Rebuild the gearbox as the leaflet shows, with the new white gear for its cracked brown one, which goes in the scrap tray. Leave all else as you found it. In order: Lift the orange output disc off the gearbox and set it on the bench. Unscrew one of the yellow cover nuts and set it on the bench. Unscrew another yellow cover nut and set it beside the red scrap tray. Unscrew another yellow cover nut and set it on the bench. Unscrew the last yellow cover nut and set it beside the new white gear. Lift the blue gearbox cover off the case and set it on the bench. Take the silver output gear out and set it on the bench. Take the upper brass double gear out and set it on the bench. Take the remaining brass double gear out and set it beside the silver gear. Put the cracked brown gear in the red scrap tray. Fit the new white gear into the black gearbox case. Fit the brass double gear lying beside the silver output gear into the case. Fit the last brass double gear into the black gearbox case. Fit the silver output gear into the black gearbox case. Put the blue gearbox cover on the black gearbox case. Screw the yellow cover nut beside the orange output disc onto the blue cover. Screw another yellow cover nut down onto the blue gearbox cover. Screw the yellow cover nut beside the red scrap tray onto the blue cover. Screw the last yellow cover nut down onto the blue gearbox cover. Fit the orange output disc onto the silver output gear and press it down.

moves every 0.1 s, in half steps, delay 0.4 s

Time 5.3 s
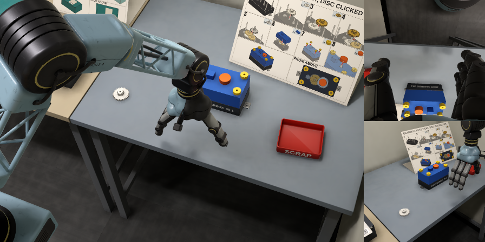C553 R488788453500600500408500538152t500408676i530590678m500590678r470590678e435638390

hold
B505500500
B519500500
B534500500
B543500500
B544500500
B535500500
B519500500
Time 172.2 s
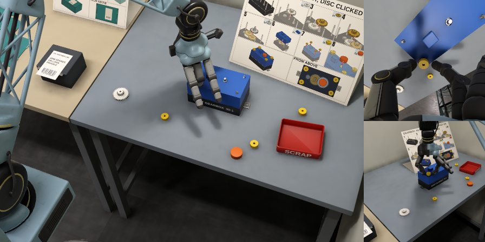C553 R489792508500600500521500402033t500471676i530623659m500527678r470625657e412648464

R498502501498596500500
R498502500498594500500
R500500500500570500500
R500500500500532500500
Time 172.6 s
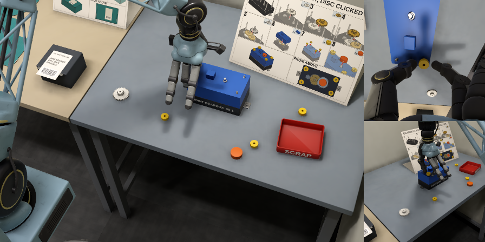C553 R489792508500600501450500413033t500471676i530623659m500527678r470625657e405652471

hold
hold
Rt500503500r500502498
Rt500507500m500493498
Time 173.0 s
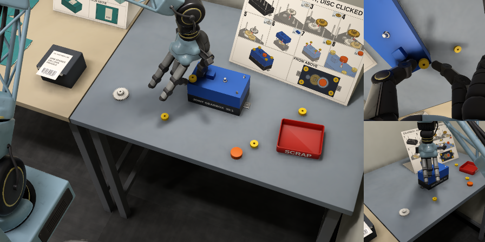C553 R489792508500600500414500448033t500471676i530623659m500527678r470625657e400655477

Rt500507500r500502498
Rt500506500m500493498r500502498
Rt500506499m500493497
Rt500509498m500493497
Rt500510498m500493498
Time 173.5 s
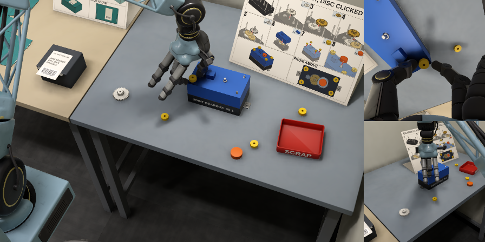C553 R489792508500600500415500448030t500473676i530623659m500526678r470626656e400656477

Rt500511497
Rt500512496r500502498
Rt500512495
Rt500512495
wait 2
R499498498500460500500
R499498498500422500500
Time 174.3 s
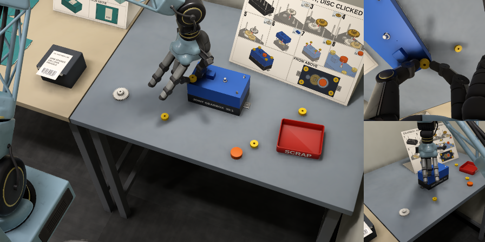C553 R489792508500600500415500448020t500478676i530623659m500521677r470626656e400656477

R499498496500404500500
R499500496500402500500
R499498496500400500500
R499498496500400500500
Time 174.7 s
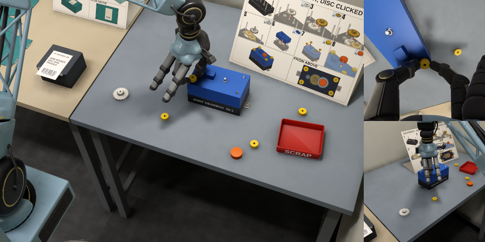C553 R489792508500600500426500433020t500479676i530623659m500522677r470626656e401655476

R499500496500400500500
R501498496500400500500
R503498497500400500500
R503498497500400500500e538486460
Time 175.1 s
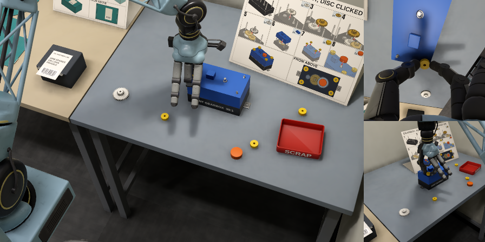C553 R489792508500600500499500400020t500478676i530623659m500522677r470626656e409649467

R503498497500400500500
R503498497500400500500
R505500497500400500500
R505498497500400500500
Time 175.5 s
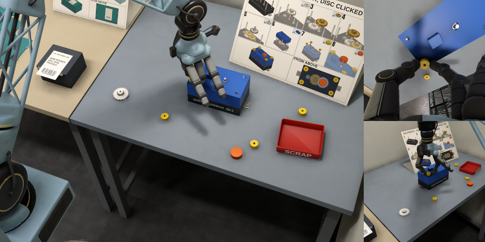C553 R489792508500600500559500419020t500479676i530623659m500522677r470626656e414647462

R505498497500400500500
R504498499500402500500
R504498499500402502500
R504500499500400502500
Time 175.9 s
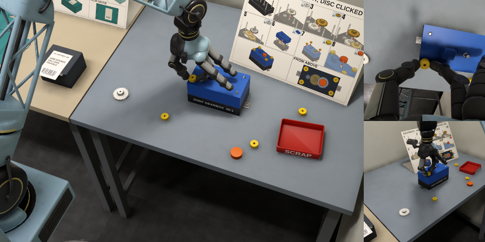C553 R489792508500600500599500490020t500478676i530623659m500522677r470626656e423645453

R504500499500400500500
R504498501502400500500
R504498501502400500500
R504500501500400500500
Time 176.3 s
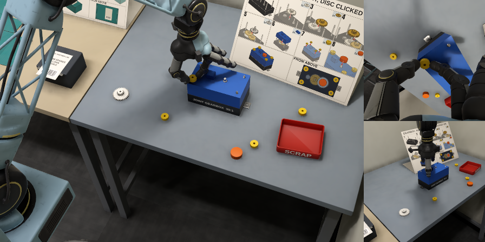C553 R489792508500600499581500559020t500479676i530623659m500522677r470626656e430645447

R501500502500400500500
R501500502500400500500
R501498502500400500500
R500500502500400500500e539510466
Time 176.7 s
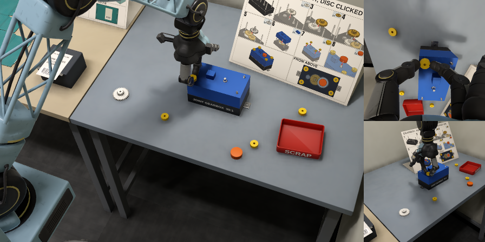C553 R489792508500600500520500598020t500479676i530623659m500522677r470626656e436645440

R500500502500400500500
R500500500500402500500
R498500501500402502500
R498500500500402502500
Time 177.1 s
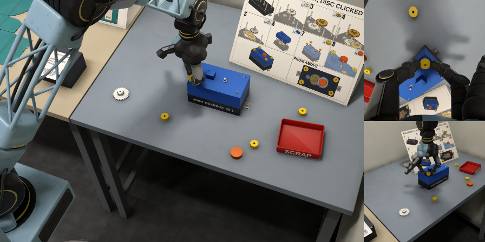C553 R489792508500600500449500586020t500479676i530623659m500522677r470626656e443646434

R498500500500402500500
R496500499500402500500
R496500499500400500500
R499500498500402500500
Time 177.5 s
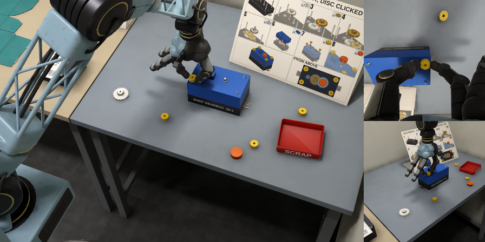C553 R489792508500600500404500530020t500480676i530623659m500523677r470626656e451649427

R497500495500404500500
R497502495500408502500
R499500496500438502500
R499500496498474500500
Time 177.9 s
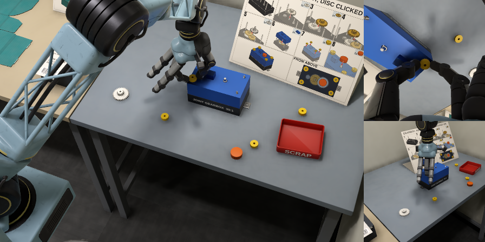C553 R489792508500600500406500466020t500479676i530623659m500522677r470626656e456652422

hold
hold
R499500496500490500500t500509497m500493498r500502498e509508490
R499500496500476500500t500504499i500501499m500497499r500501499e514510485
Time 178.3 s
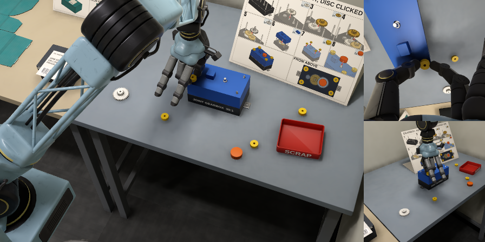C553 R489792508500600500438500421020t500479676i530623659m500522677r470626656e463656417

R499500494500476502500t500499500i500501500m500501500r500500501
hold
R499496496500532500500t500500499i500501500
R498490500500574500500t500500499m500502500
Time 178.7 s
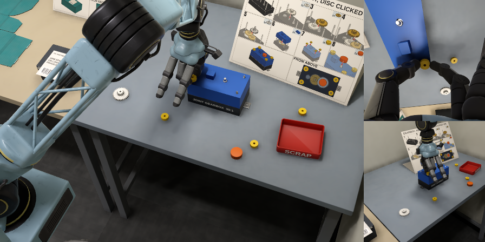C553 R489792509500600500446500416020t500478676i530623659m500522677r470627655e464658415

R498488500500594500500t500499499i500499501m500503500r500499501
R498494500500596500500t500497499i500499501m500503500
R500498500500596500500t500497500
R500500502500596500500t500496500i500503498r500501500
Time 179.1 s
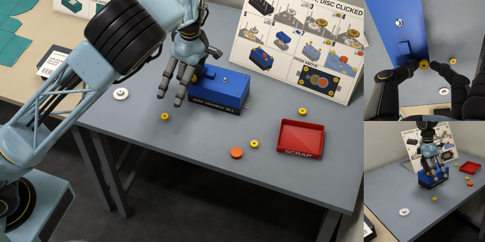C553 R489791508500600500430500428024t500476676i530624658m500523677r470625656e462655416

R500500502498598500500m500501501
R500504500498598500500i500502498
R500508502500596498500m500501501r500499501
R500510500500594498500t500499500
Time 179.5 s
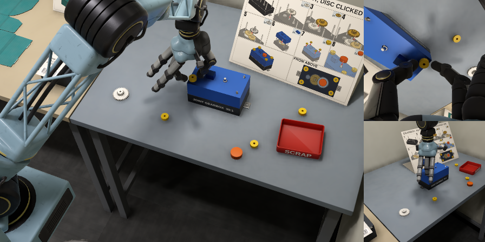C553 R489790508500600500400500493029t500473675i530622659m500526677r470625657e454650423

R500504500500596500500i500503497
R502500500500598500500
R502498500500598500500
R500500500500598500500
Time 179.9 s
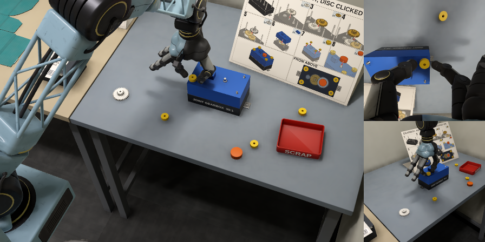C553 R489792508500600500421500561032t500471676i530622659m500527678r470625657e447647430

R500500500500598500500
R500498500500598500500
R500494500500598500500
R500490500500598500500e468494521
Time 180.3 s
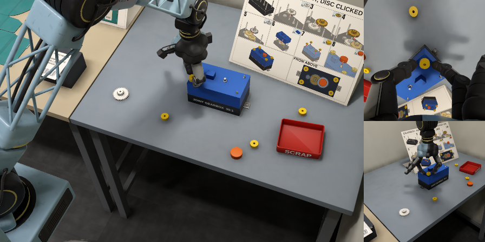C553 R489792508500600500482500598033t500471676i530622659m500527678r470625657e440645437

R500488500498598500500e468494521
R500492498498598500500
R500498500500598500500
R500500500500598498500
